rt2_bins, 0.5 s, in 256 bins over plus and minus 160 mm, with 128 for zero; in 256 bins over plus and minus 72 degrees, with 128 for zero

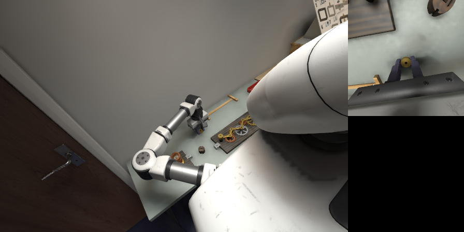R 653 -113 18, -1 -1 -100, 0 100 -1, 25. Base. Camera 148 202 746, 68 -26 -68, -56 -79 -26

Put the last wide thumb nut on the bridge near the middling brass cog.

0 121 109 171 129 128 159 254 128 128 128
